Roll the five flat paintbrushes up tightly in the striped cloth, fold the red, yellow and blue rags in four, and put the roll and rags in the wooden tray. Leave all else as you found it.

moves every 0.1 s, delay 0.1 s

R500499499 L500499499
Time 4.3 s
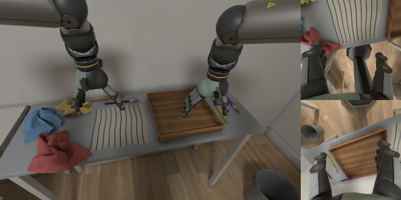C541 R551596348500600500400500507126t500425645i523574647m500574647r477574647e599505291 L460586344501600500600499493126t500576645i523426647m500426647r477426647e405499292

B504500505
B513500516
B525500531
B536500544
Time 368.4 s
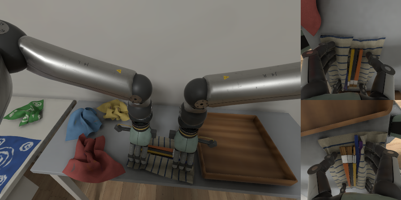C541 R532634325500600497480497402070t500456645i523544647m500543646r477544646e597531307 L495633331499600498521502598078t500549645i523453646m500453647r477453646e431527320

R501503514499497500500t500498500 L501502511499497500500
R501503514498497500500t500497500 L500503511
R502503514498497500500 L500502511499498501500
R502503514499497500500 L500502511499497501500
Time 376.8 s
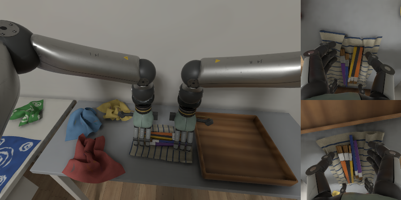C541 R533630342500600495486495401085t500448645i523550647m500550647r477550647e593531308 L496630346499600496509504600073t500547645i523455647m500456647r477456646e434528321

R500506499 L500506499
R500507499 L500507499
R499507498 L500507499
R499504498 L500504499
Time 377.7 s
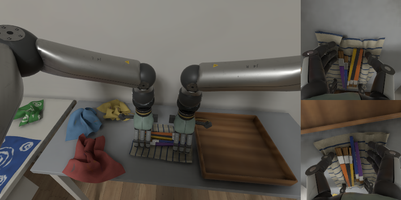C541 R533634342500600496486496401085t500448645i523550647m500550647r477550647e592533309 L496633346500600497509503600073t500547645i523455646m500456647r477455646e435530322

R500501499
L499501499
hold
Rt500501501
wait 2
R500501498t500497501i500503500m500503500r500503500 L500501498t500502500i500498500m500497500r500497500
R500501497t500493500i500506500m500506500r500506500 L500501497t500507500i500494500m500493500r500494500
R500501496t500488500i500509500m500509500r500509500 L499501496t500511500i500491500m500490500r500491500
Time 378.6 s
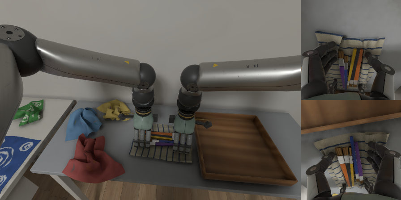C541 R533634342500600496486496401086t500447645i523551647m500551647r477551647e592533309 L496633346500600497509504600074t500547645i523455646m500455647r477455646e435530322

R500501496t500484499i500511500m500511500r500511500 L499501496t500516499i500489500m500489500r500489500
R500501496t500481498i500511500m500511500r500511500 L499501496t500518499i500489500m500489500r500488500
R500501496t500484498i500511500m500511500r500511500 L500501496t500520497i500489500m500489500r500488500
R500501495t500487497i500509500m500511500r500509500 L500501495t500518497i500489500m500489500r500489500
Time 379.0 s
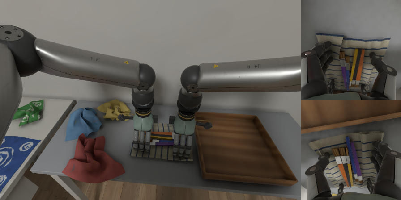C541 R533634341500600496486496401113t500433645i523563647m500563647r477563647e593533308 L496633345500600496509504600101t500561645i523443647m500443647r477443647e434530321

R500501495t500494499i500507500r500507500 L499501495t500512498i500488500m500489500r500489500
R500501496t500499501r500504500 L499500496t500505501i500490500m500491500r500492500
R499500496500500500500t500503502 L499500496m500494499r500493499
R499501495t500505502 L500501496t500497503m500497500r500497500
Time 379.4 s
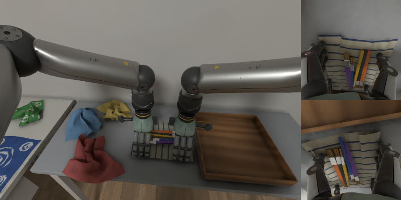C541 R533634339500600496486496401126t500421643i523574647m500574647r477574647e593533308 L496634343500600496509504600126t500577643i523428646m500428647r477428647e434530321

R500501495t500506503 L500501496t500495503m500499500r500499500
R500501495 L499501495t500493503
R500501496t500506503 L499501495t500492503
R499501495 L499501495t500492503
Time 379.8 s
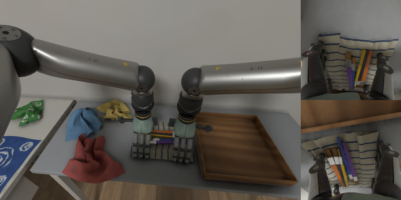C541 R533634338499600497486497401126t500422644i523574647m500574647r477574647e594533308 L496634342500600497509503600126t500578644i523426647m500425647r477425646e433530321

R499502495 L499501495499500500500t500493503
R500502495t500506502 L499501495t500493503
R500501496 L499501495t500493503
R500501497 L499501495
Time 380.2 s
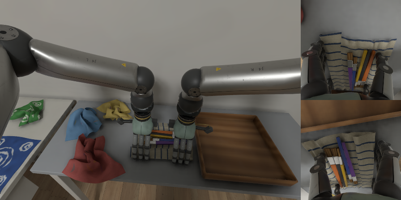C541 R532634337500600497486497401126t500423645i523574647m500574647r477574647e594533308 L496633341500600497509503600126t500575645i523426647m500425647r477426646e432530321

Rt500505502 L499501495t500494503
R500502497499500500500 L499502495
L500502495
R500501498 L500501496
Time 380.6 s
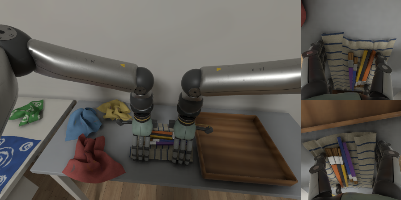C541 R532634336500600497486497401126t500425645i523574647m500574647r477574647e595533308 L495633339500600498509502600126t500575646i523426647m500425647r477426646e432530321

hold
Lt500495502
Rt500504502
hold
Lt500496501
hold
Rt500503501 Lt500497501
hold
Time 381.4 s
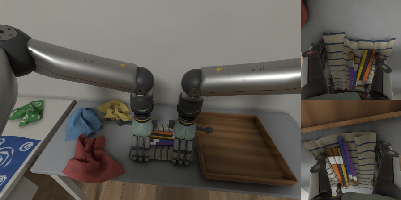C541 R532634336500600498485498401126t500425645i523574647m500574647r477574647e595533308 L496633339500600497509503600126t500574645i523426647m500425647r477426646e432530321

L499501498499500500500
Lt500497501
R500500498i500497500m500497500r500497500 L500500499t500497500i500503500m500503500r500503500
R500495500t500506500i500494500m500494500r500493500 L500495500t500494500i500506500m500507500r500507500
R501492501t500509500i500491500m500491500r500491500 L500491501t500492500i500509500m500509500r500509500
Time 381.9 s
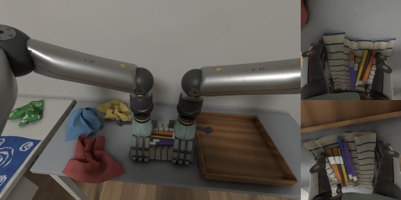C541 R532634336500600497486497401126t500425645i523573647m500573647r477573647e595533308 L495633339500600497509503600126t500574645i523427647m500427647r477427647e431530321

R500491502499499500500t500510499i500490499m500490499r500490499 L500491502t500490500i500510500m500510500r500510500
R500493502t500509499i500490499m500490499r500490499 L500494502t500491500i500510500m500510500r500510500
R500496503t500508500i500490500m500490500r500490500 L500497502t500493500i500510500m500510500r500510500
R501499503t500506500i500490500m500490500r500490500 L501499503t500494499i500511500m500511500r500511500
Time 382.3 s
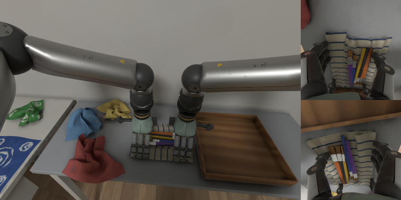C541 R533631337500600496486496401107t500436645i523560647m500560647r477560647e594531307 L495630340500600497509503600106t500563646i523439647m500439647r477439647e431528320

R501500502500499500500t500506499i500489500m500489500r500489500 L501499503t500494499i500511500m500511500r500511500
R500500502t500507499i500489500m500489500r500489500 L500500502t500493499i500509500m500509500r500504500
R500499502t500508499i500490500m500490500r500495500 L500500502t500492500i500504500m500504500r500504500
R500499502501499500500t500509500i500495500m500495500r500495500 L500500502t500492500i500503500m500503500r500504500
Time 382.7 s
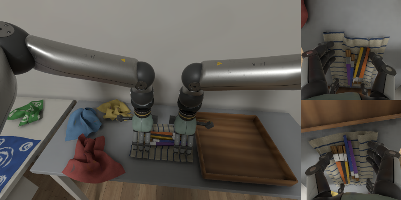C541 R533631338500600496487496401087t500444645i523548647m500548647r477548646e594531307 L496630341500600496509504600087t500556645i523452647m500452647r477451647e432528320

R500499503t500509500i500496500m500496500r500495500 L500499502t500501500i500501500m500501500r500502500
R501499503t500506500i500499500m500499500r500499500 L500499502t500502500m500500499
R501499502t500501500i500497500m500497500r500498500 L500499503t500499500i500501500m500501500r500501500
R500500502500499500500i500499500m500499500r500499500 L500500503500499500500t500494500
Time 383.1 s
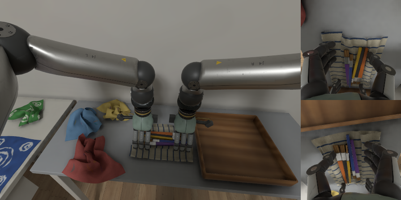C541 R533631340500600497488497401072t500453645i523542647m500542647r477543646e594531307 L496630343500600496509504600081t500553645i523454647m500454647r477453647e433529321

R500500502t500502500r500498500 L500500502i500502500m500502500r500502500
R500499502t500501500r500499500 L500500502t500498500i500500499m500501500r500501500
R500499502t500504500i500498500m500498500r500498500 L500499502
R500499503500499500500t500502500i500501500m500499500r500499500 L501499502t500496500i500502500m500502500r500502500
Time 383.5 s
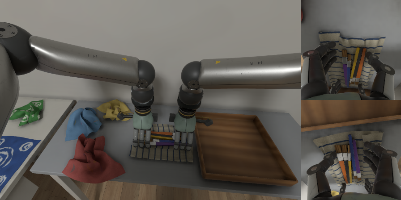C541 R533631341500600496489496401070t500453645i523541647m500541647r477542647e593531308 L496630344500600496508504600076t500549645i523455647m500455647r477454647e433529321

R501500502t500501500i500499500 L501499502t500498500i500500501m500499500r500501500
R501499502t500504500i500498500m500498500r500498500 L500500502m500499500r500499500
R500499502t500503500i500501500m500501500r500500501 Li500499500m500499500r500499500
R500500502500499500500t500502500i500501500r500501500
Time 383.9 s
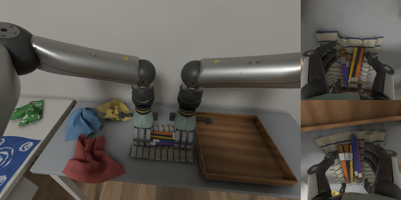C541 R533631343500600496490496401067t500455645i523540647m500540647r477541647e593531308 L496630345500600496508504600074t500547645i523455647m500455647r477455647e434529321

R500501502r500501500 L500501499501500500500
R500503501 L500503499
R500505500 L500505499
R500506500 L500505499
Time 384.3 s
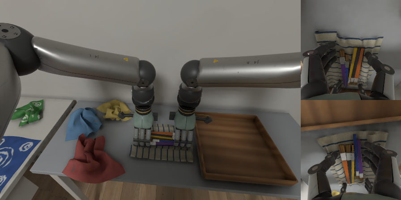C541 R533632344500600496491496400066t500457645i523541647m500541647r477541647e592532308 L496631346500600497508503600074t500547645i523455647m500455647r477455647e434529321

R500506499 L500506499
R499505499 L500505500
hold
R500502499
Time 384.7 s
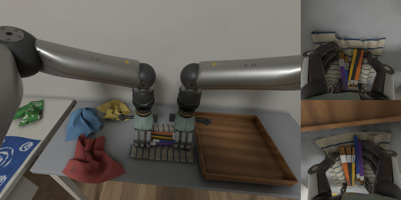C541 R533634344500600497491497400066t500457645i523541647m500541647r477541647e592533309 L496633346500600497508503600074t500547645i523454647m500455647r477455647e434531322

L499502499t500501500
Rt500501500
hold
hold
R500501499
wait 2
Rt500500501 Lt500501500
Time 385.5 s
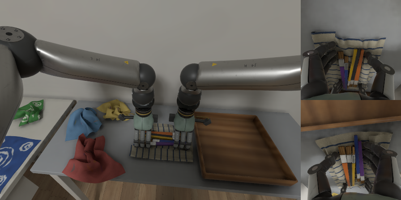C541 R533634345500600497491497400066t500457645i523541647m500541647r477541647e592533309 L496633346500600498508502600074t500547645i523454647m500455647r477455647e434531322

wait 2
R500501498 L499501498t500502500
R500501497 L499501497
R500501494 L499501495
R500501490t500501500 L499501491
R500501487 L499501488t500499500
